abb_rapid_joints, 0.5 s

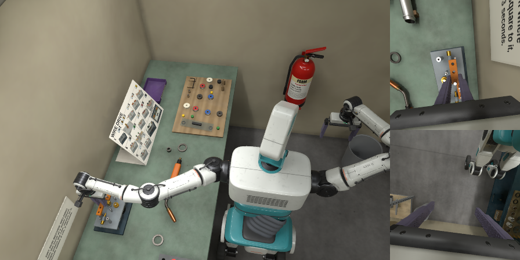R joints -16 128 24 112 -55 81 -148, 382 -336 219, 0 0 -100, 0 100 0, 128. L joints 75 132 -83 47 101 -94 -83, -120 782 147, 1 -1 -100, 0 100 -1, 21. Torso joints 306. Base. Camera -609 112 1600, 55 16 -82, 18 -98 -7
T_ROB_R: MoveAbsJ [-16.0,127.5,24.4,111.9,-54.9,80.8,-147.6], vmax, fine, tool0;
T_ROB_R: g_MoveTo 128.0;
T_ROB_L: MoveAbsJ [74.9,132.1,-83.1,47.4,101.0,-93.9,-83.4], vmax, fine, tool0;
T_ROB_L: g_MoveTo 21.0;
Set_torso [306.3];
Set_base [0.0,0.0,0.0];

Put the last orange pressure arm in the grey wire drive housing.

T_ROB_R: MoveAbsJ [-16.0,127.6,24.4,111.9,-54.9,80.8,-147.5], vmax, fine, tool0;
T_ROB_L: MoveAbsJ [79.9,130.1,-88.4,43.5,98.8,-90.5,-85.7], vmax, fine, tool0;
T_ROB_L: g_MoveTo 0.0;
